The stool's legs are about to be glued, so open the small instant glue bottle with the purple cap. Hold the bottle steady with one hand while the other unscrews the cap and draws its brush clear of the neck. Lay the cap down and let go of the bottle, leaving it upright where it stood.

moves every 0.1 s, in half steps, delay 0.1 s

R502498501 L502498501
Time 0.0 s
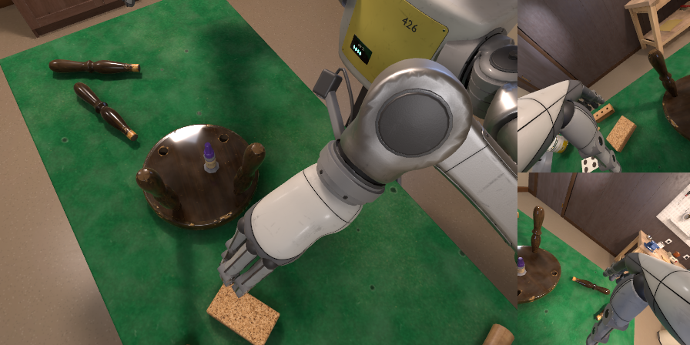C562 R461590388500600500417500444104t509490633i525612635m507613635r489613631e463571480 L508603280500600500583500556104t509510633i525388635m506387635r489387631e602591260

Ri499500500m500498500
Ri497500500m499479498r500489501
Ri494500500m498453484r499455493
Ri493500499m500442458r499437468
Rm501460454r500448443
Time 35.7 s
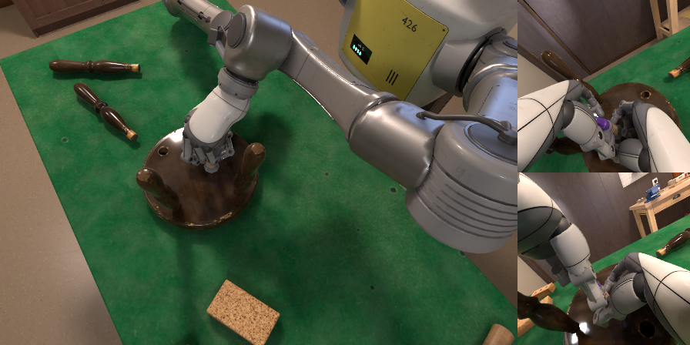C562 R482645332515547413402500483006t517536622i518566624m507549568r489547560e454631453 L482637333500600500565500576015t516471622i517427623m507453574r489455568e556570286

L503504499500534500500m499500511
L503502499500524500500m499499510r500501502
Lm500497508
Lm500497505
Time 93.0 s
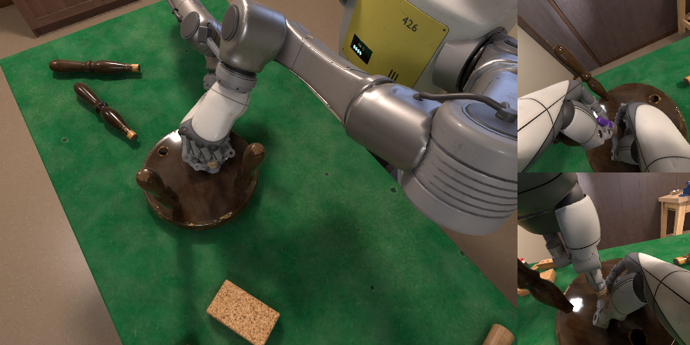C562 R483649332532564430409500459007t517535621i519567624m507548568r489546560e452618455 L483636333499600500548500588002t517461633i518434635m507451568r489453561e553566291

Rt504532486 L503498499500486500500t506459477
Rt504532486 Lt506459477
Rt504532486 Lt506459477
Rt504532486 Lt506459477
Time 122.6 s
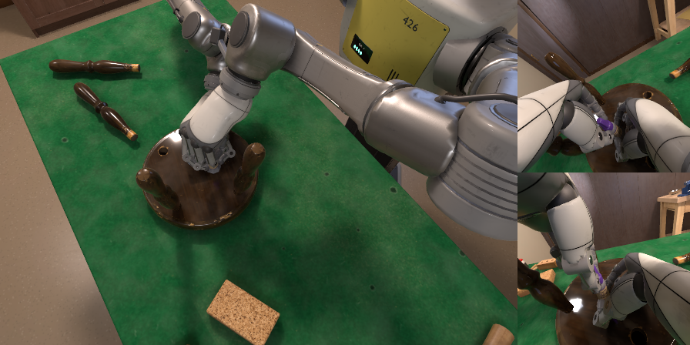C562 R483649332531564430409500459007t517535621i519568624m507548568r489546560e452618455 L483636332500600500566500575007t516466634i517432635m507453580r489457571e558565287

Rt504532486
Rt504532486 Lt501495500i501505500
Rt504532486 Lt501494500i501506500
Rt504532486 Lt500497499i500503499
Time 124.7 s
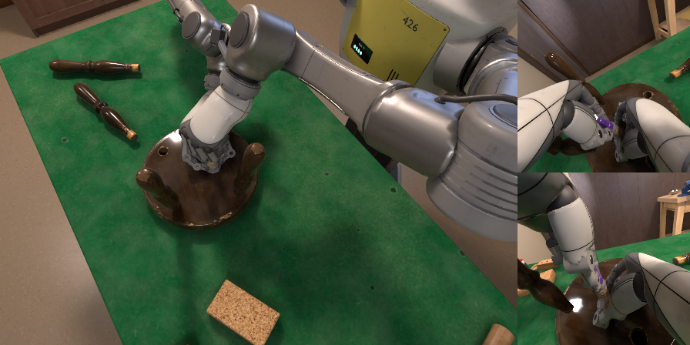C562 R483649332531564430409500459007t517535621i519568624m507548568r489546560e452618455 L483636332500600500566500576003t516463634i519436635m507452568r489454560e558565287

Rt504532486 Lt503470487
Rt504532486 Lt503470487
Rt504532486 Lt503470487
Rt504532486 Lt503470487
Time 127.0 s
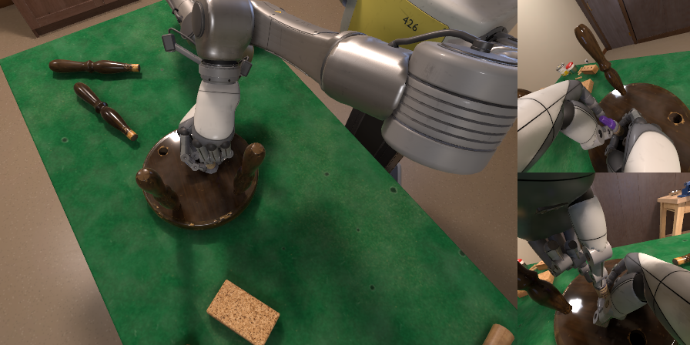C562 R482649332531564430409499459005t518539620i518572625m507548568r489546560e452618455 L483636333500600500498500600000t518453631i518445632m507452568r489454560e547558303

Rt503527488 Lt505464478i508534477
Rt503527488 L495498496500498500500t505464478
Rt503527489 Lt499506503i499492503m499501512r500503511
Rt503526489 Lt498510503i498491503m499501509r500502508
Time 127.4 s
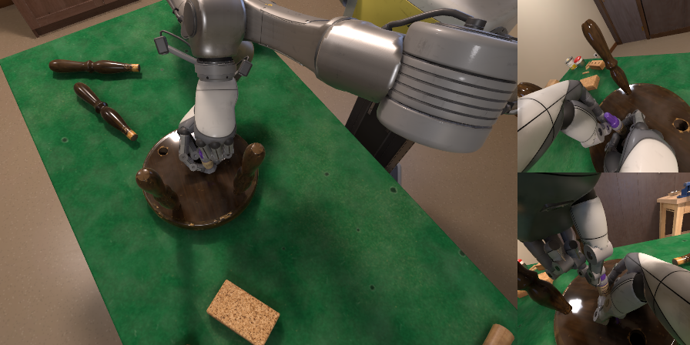C562 R482649332531564430409499460005t518540619i519573624m507548568r489546560e452618455 L483636332500600500495500600000t518455632i518444633m507453571r489455563e546558304

Rt503526489 Lt498513502i498488502r500501506
Rt503527488 Lt498514501i499487501m500500502r500500503
Rt503527487 Lt497515500i499486500m500500502
Rt503527487 Lt498510500m500500502
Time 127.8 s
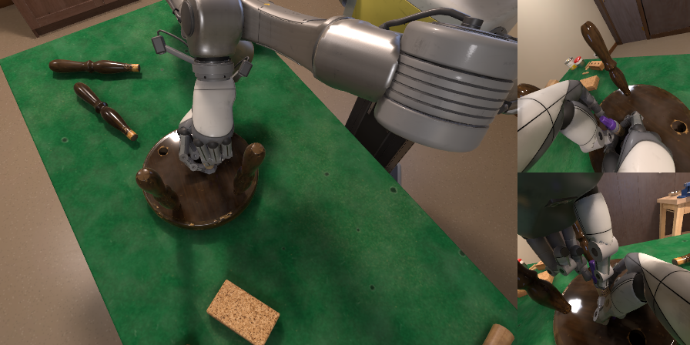C562 R482649332530564430409499459005t518539620i519572624m507548568r489546560e452618455 L482636332500600500495500600012t515469634i517430635m507453578r489456570e546558305

Rt503527487 L503500499t499505500r500500501
Rt503527487 Lm500500501
Rt503527487
Rt503527487
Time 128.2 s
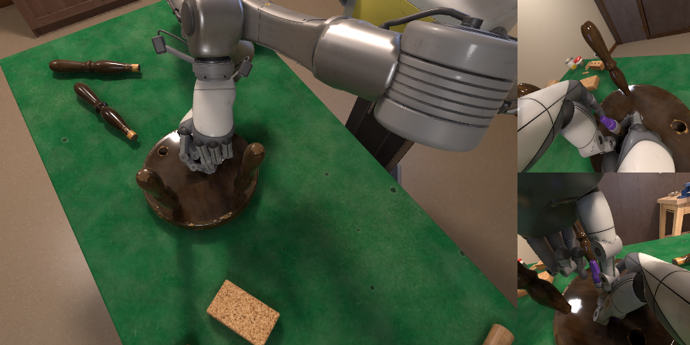C562 R482649332530564430409499459005t518539620i519572624m507548568r489546560e452618455 L483636332500600500495500600023t514477634i516422635m507453580r489456571e546558305

Rt503527487
Rt503527487
Rt503527487
Rt503527487
Rt503527487 L501498498
R504518497t503527487 L501488498500504500500
Rt503527487 L499478497500508500500
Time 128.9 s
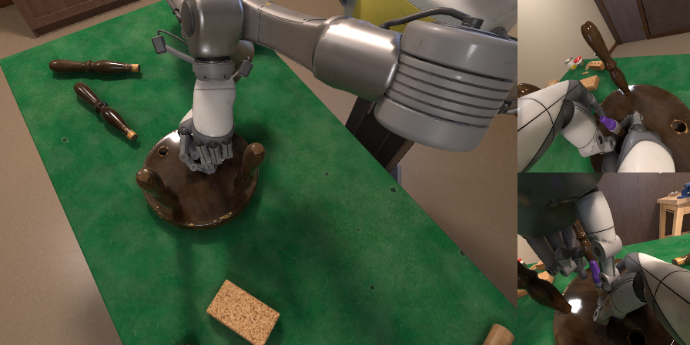C562 R482649332530564430409499459005t518539620i519572624m507548568r489546560e452618455 L482635332500600500495500600023t514477634i516422635m507453580r489456571e546557304

R502518496t503527487 L499478497500518500500
R500518496t503527487 L499484497500528500500
R498518495t503527487 L501488498500534500500
Rt503527487 L501490498502536501500
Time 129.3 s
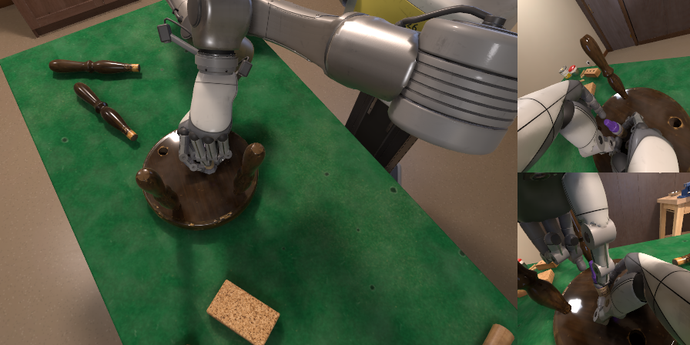C562 R482649332531564430409499459005t518539620i519572624m507548568r489546560e452618455 L482631332500600499513501599023t514477634i516422635m507453580r489456571e550556302

R497518496t503527487 L498490499502538501500
Rt503527487 L499490497500538500500
Rt503527487 L499490497500536500500
Rt503528487 L499490497502536501500e526500475
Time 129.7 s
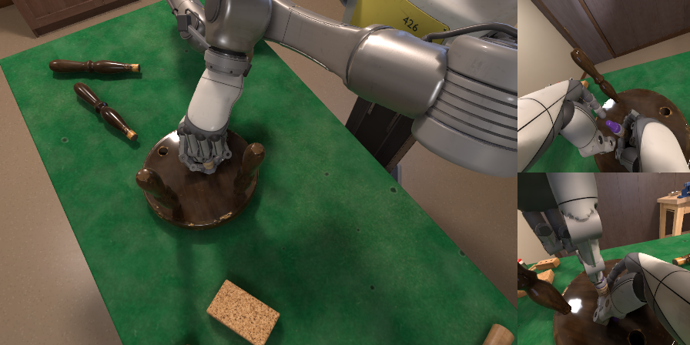C562 R482649332531564430409499459005t518539620i519572624m507548568r489546560e452618455 L482629332500600499539500592023t514477634i516422635m507453580r489456571e555556296

Rt503528487 L498490499502538501500
Rt503528487 L499488497500538500500
Rt503527487 L499490497500536500500
Rt503527487 L498490499502534501500
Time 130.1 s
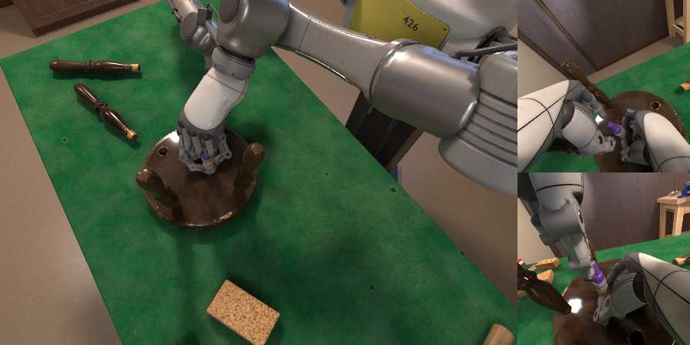C562 R482649332531564430409499459005t518539620i519572624m507548568r489546560e452618455 L481627332500600499562500578023t514477634i516422635m507453580r489456571e560556291

Rt503528487 L498490499502532501500
Rt503528487 L498492499500530500500
Rt503528487 L499494497500526500500
Rt503527487 L498494499502522501500
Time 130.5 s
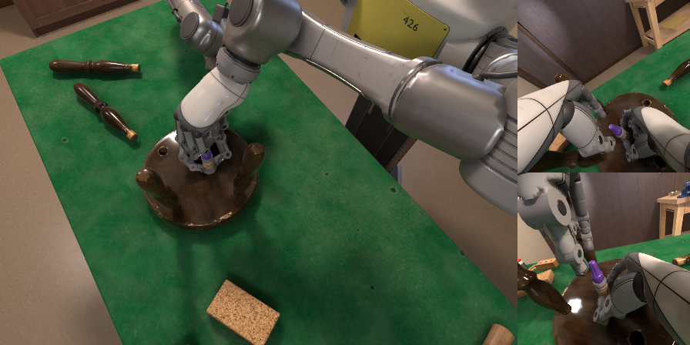C562 R482649332531564430409499459005t518539620i519572624m507548568r489546560e452618455 L481625332500600499578500563023t514477634i516422635m507453580r489456571e564558286

Rt503528487 L500496500502516501500
Rt503528487 L500498500500510500500
Rt503528487 L500498500500506500500
Rt503527487
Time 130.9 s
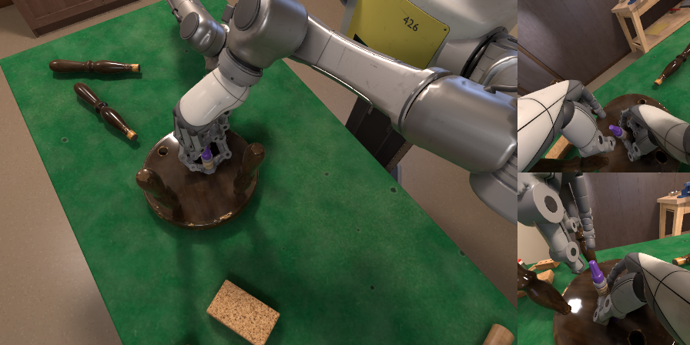C562 R482649332531564430409499459005t518539620i519572624m507548568r489546560e452618455 L481624332500600499583500556023t514477634i516422635m507453580r489456571e566559285

Rt503527487
Rt503528487
Rt503528487
Rt503528487 Lt499503500i501495501m500500504
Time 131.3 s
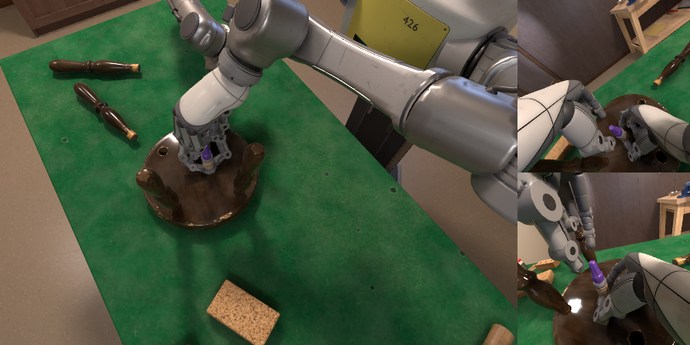C562 R482649332531564430409499459005t518539620i519572624m507548568r489546560e452618455 L481624332500600500583500556023t514477634i516422635m507453580r489456571e566559284

Rt503527487 Lt498513502i502486502m499495523
Rt503527487 Lt496525501i505475502m498472546
Rt503528487 Lt496528498i507476499m499449546
Rt503528487 Lt497519497i507482497m500450529
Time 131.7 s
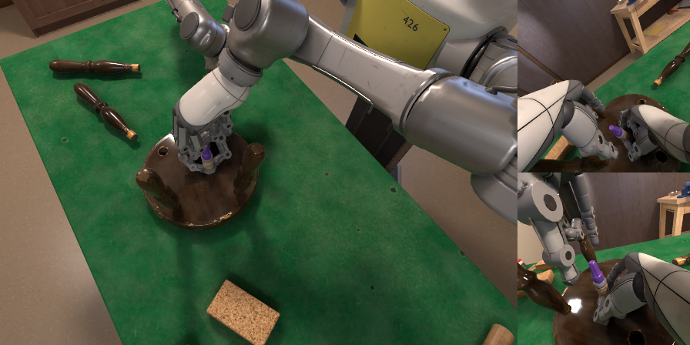C562 R482649332531564430409499459005t518539620i519572624m507548568r489546560e452618455 L481624332500600500583500556073t510501635i521397637m504427627r489456571e566559284

Rt503528487 Lm502465507
Rt503527487 Lm502480501
Rt503527487 Lt500501500
Rt503528487 Lt500497500i501498499m500504500
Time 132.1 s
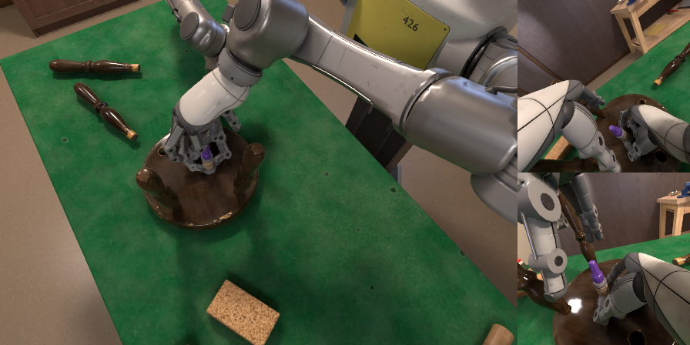C562 R482649332531564430409499459005t518539620i519572624m507548568r489546560e452618455 L481624332500600500583500556104t509510633i525390636m507388636r489456571e566559284

Rt503528487 Lt501493501i501502500m500511500
Rt503528487 Lt502490501i500505500m500511500
Rt503527487 Lt501491501i500506499m500509500
Rt503527487 Lt501495500m500509500
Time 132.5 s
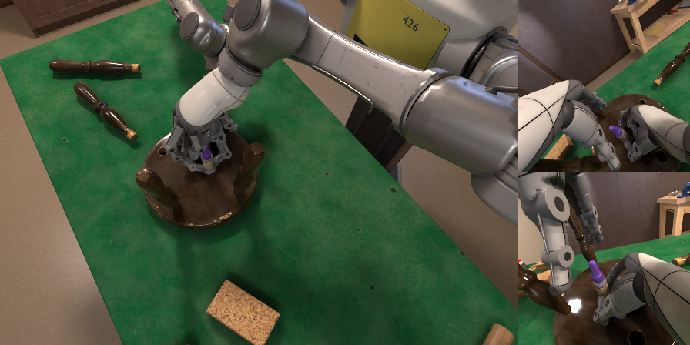C562 R482649332531564430409499459005t518539620i519572624m507548568r489546560e452618455 L481624332500600500583500556084t510500635i525398638m507401635r489456571e566559284

Rt503527487 Lm500510500
Rt503528487 Lt500498498i500503499m500511500
Rt503528487 Lt501495500i500507500m500511500
Rt503528487 Lt501491500i500510500m500511500
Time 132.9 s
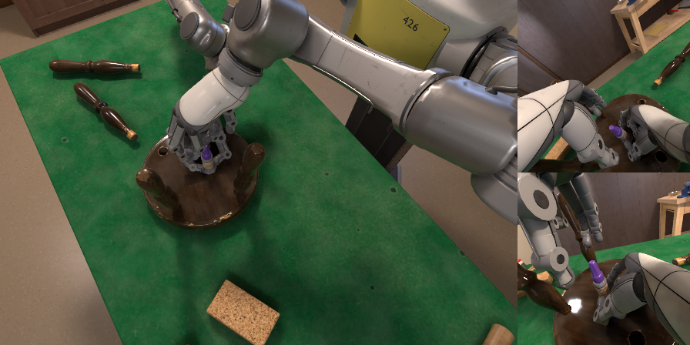C562 R482649332531564430409499459005t518539620i519572624m507548568r489546560e452618455 L481624332500600500583500556071t511496634i525403636m507415635r489456571e566559284

Rt503527487 Lt502490500i500510500m500511500
Rt503527487 Lt502490500i500510500m500505500
Rt503527487 Lt502490500i500510500m500505500
Rt503528487 Lt502490500i500511500
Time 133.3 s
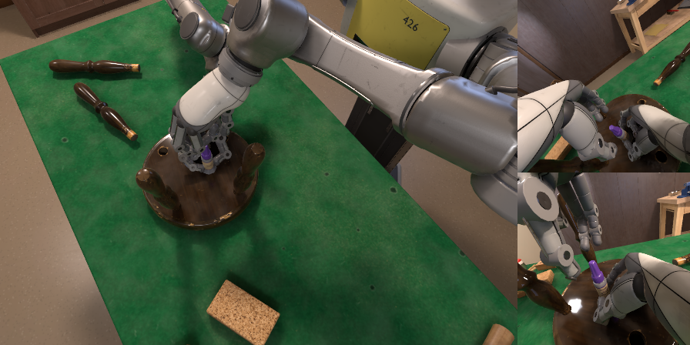C562 R482649332531564430409499459005t518539620i519572624m507548568r489546560e452618455 L481624332500600500583500556047t513483634i525417636m507424636r489456571e566559284

Rt503528487 Lt502490500i500506500m500502500
Rt503528487 Lt501497500i500506500
Rt503527487 Lt501497500
Rt503527487 Li500503499m500501499
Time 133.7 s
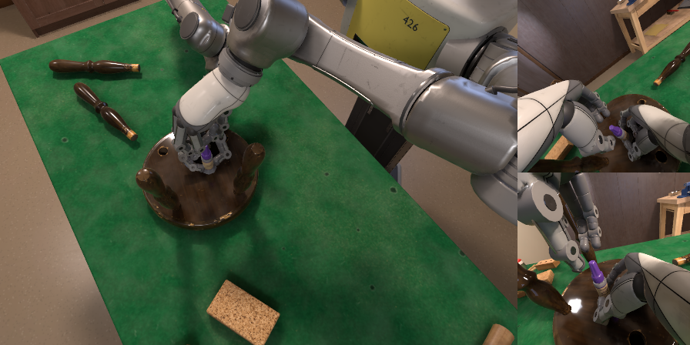C562 R482649332531564430409499459005t518539620i519572624m507548568r489546560e452618455 L481624332500600500583500556034t514476634i525425636m507426636r489456571e566559284

Rt503527487 Lt501488498i500506498m500506498r500500498
Rt503528487 Lt500498500i501500500m500499500r500501500
Rt503528487 Lt500496499i500502500m500501500r500500499
Rt503527487 Lt499504501i500497501m500497501r500500501
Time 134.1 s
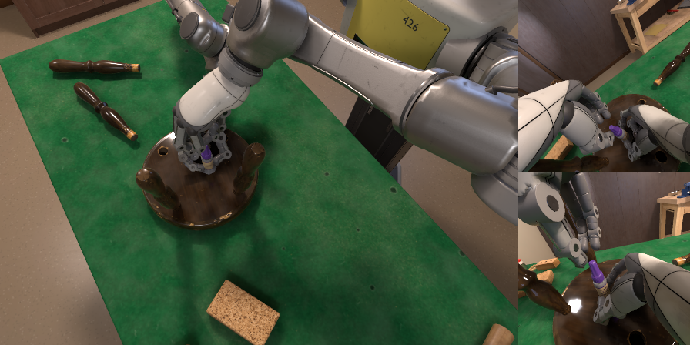C562 R482649332531564430409499459005t518539620i519572624m507548568r489546560e452618455 L481624332500600500583500556026t515470633i526428635m507428635r489457571e566559284

Rt503527487
Rt503527487
Rt503528487
Rt503528487
Rt503527487 L499504497
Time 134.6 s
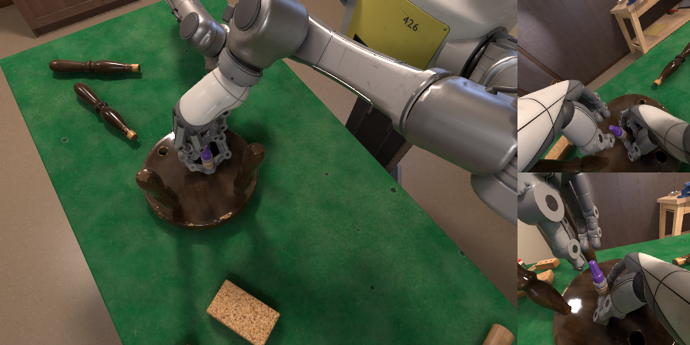C562 R482649332531564430409499459005t518539620i519572624m507548568r489546560e452618455 L481624332500600500583500556030t515472634i526426635m507427635r489457571e566559284

Rt503527487 L497518496e496506500
Rt503527487 L496534498e489514499
Rt503527487 L496544498e487522496
Rt503527487 L498546499
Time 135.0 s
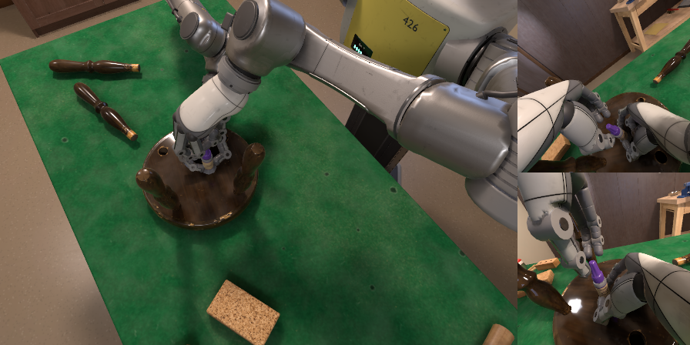C562 R482649332531564430409499459005t518539620i519572624m507548568r489546560e452618455 L480630332500600500583500556030t515472634i526426636m507427635r489457571e565561284

Rt503528487 L500538500
Rt503528487 L500528500
Rt503528487 L501514498
Rt503527487
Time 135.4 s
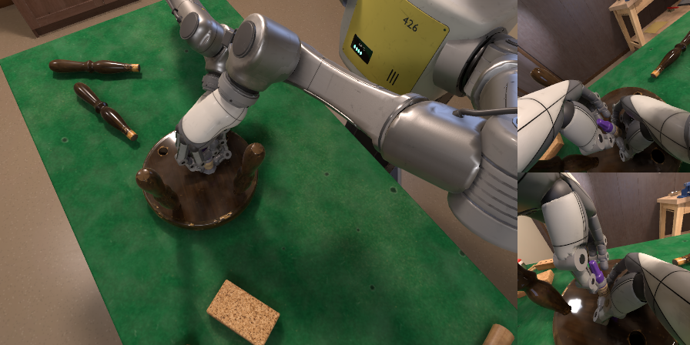C562 R482649332531564430409499459005t518539620i519572624m507548568r489546560e452618455 L480636332500600500583500556030t515472634i526426636m507427635r489457571e563565283

Rt503527487
Rt503527487 L500500500
Rt503527487 Lt500498500i500502500m500502500
Rt503528487 Lt501494500i500505500m500505500
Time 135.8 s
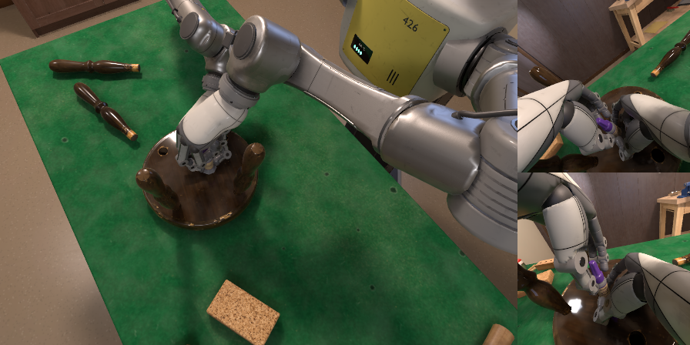C562 R482649332531564430409499459005t518539620i519572624m507548568r489546560e452618455 L480636332500600500583500556029t515472634i526427636m507427635r489457571e563565283

Rt503528487 Li500505500
Rt503527487 Lt501495500i500506500m500505500
Rt503527487 Lt501496500i500506500m500505500
Rt503527487 Lt501496500i500506500m500505500
